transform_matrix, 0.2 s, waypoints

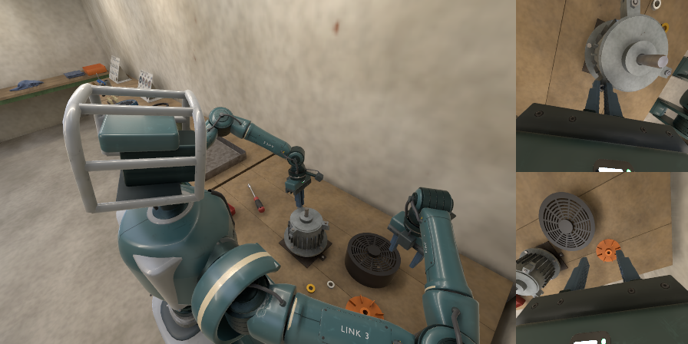R 476 -362 253, 0 1 -100, -16 -99 -1, 50. L 484 26 172, -9 -18 -98, -98 -13 11, 9. Base. Camera -29 -423 869, 46 64 -61, 76 -64 -10
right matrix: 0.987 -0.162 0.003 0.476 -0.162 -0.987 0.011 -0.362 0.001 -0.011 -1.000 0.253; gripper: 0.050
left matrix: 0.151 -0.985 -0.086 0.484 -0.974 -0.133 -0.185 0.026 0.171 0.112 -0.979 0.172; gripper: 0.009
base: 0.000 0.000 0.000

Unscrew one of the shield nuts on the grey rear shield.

right matrix: 0.987 -0.161 0.002 0.476 -0.161 -0.987 0.011 -0.361 0.001 -0.011 -1.000 0.253
left matrix: 0.197 -0.976 -0.092 0.485 -0.968 -0.178 -0.179 0.027 0.159 0.125 -0.979 0.172; gripper: 0.007
